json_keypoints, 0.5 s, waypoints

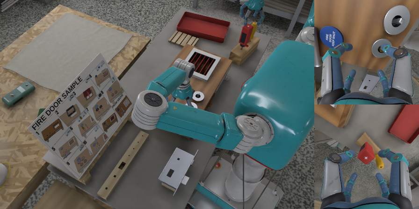R 349 -405 270, 0 1 -100, -5 -100 -1, 73, tips 0 -44 123, 43 0 123, 0 43 123, -44 0 123. L 356 159 169, -2 -2 -100, -28 -96 2, 86, tips 0 50 123, 49 0 123, 0 -50 123, -50 0 123. Base. Camera -56 842 1229, 37 -47 -80, -79 -62 -1
{"right": {"points": [348.8, -405.6, 389.6, 350.9, -358.2, 269.9, 346.1, -451.4, 269.2], "thumb": [0.0, -43.5, 123.3], "index": [43.2, 0.0, 123.2], "middle": [0.0, 43.2, 123.1], "ring": [-43.6, 0.0, 123.4]}, "left": {"points": [358.1, 160.9, 288.9, 341.3, 107.8, 170.1, 371.3, 209.7, 167.8], "thumb": [0.0, 50.0, 123.5], "index": [49.4, 0.0, 123.2], "middle": [0.0, -49.7, 123.4], "ring": [-50.2, 0.0, 123.0]}, "base": [0.0, 0.0, 0.000]}

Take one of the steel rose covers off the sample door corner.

{"right": {"points": [348.7, -405.6, 389.5, 350.8, -358.0, 269.8, 346.0, -451.5, 269.2], "thumb": [0.0, -43.7, 123.4], "index": [43.5, 0.0, 123.2], "middle": [0.0, 43.5, 123.2], "ring": [-43.1, 0.0, 123.2]}, "left": {"points": [325.1, 124.3, 289.1, 293.1, 80.8, 169.4, 356.1, 167.0, 168.8], "thumb": [0.0, 49.9, 123.5], "index": [49.7, 0.0, 122.5], "middle": [0.0, -49.1, 122.8], "ring": [-49.8, 0.0, 123.1]}, "base": [0.0, 0.0, 0.001]}
